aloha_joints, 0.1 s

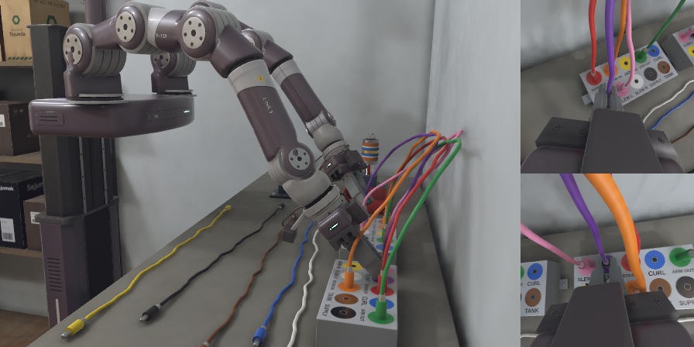R joints 18 77 7 65 -58 -16 41, 671 -328 949, 66 4 -75, 6 -100 0, 12. L joints -12 51 55 37 99 16 -118, 631 6 976, 54 -39 -74, -59 -81 0, 8. Torso joints 891. Base. Camera 678 -1088 1257, -26 94 -20, 96 27 0
[-0.209, 0.887, 0.962, 0.644, 1.734, 0.278, -2.061, 0.08, 0.310, 1.340, 0.124, 1.141, -1.015, -0.285, 0.713, 0.13, 0.891, 0.000, 0.000, 0.000]

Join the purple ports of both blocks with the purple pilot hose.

[-0.211, 0.893, 0.967, 0.627, 1.743, 0.278, -2.069, 0.00, 0.310, 1.341, 0.123, 1.139, -1.014, -0.290, 0.713, 0.00, 0.892, 0.000, 0.000, 0.000]
